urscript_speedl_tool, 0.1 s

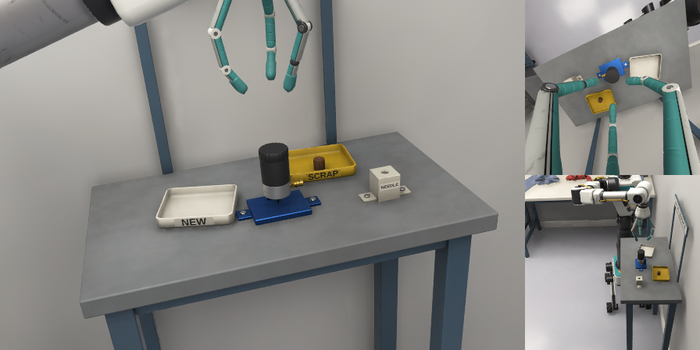R -15 232 757, 0 100 0, -77 0 64, 60, tips 0 -36 199, 32 18 200, -31 19 199. Camera 1294, -4 45 89, 100 9 0

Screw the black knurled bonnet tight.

halt
